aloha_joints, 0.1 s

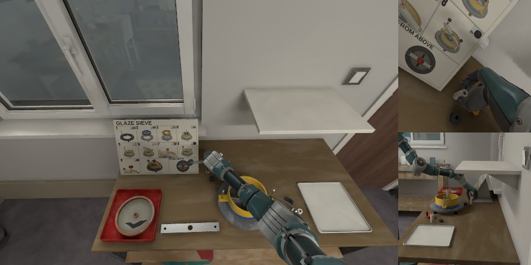R joints 35 13 -48 57 8 -47 43, 644 -74 46, 1 -1 -100, 100 -2 1, 15, tips 15 30 125, 24 59 125, 6 60 126, -10 40 66, -22 39 60. Torso joints 857. Base. Camera 135 -6 820, 70 -3 -71, -4 -100 0
[0.610, 0.227, -0.835, 0.995, 0.148, -0.814, 0.756, 0.16, 0.015, 0.030, 0.125, 0.024, 0.059, 0.125, 0.006, 0.060, 0.126, -0.010, 0.040, 0.066, -0.022, 0.039, 0.060, 0.857, 0.000, 0.000, 0.000]

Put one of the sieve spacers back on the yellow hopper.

[0.610, 0.227, -0.835, 0.994, 0.148, -0.814, 0.756, 0.00, 0.016, 0.040, 0.122, 0.023, 0.056, 0.124, 0.006, 0.055, 0.123, -0.010, 0.040, 0.063, -0.021, 0.039, 0.057, 0.857, 0.000, 0.000, 0.000]
